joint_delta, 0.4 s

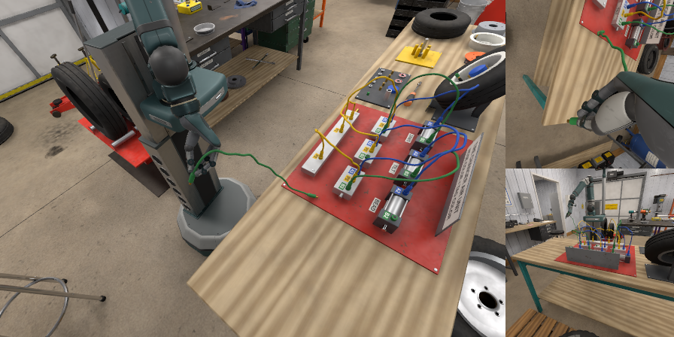R joints 33 -5 137 19 -87, 369 -242 1139, -3 -70 -72, 71 49 -51, 0, tips 16 39 125, 23 49 125, 7 54 127. Torso joints 738. Base. Camera 713 -445 1570, -39 49 -78, 84 54 -8

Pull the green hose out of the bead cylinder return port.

R548456419656682500t500507498i500499499m499492496 B500500500
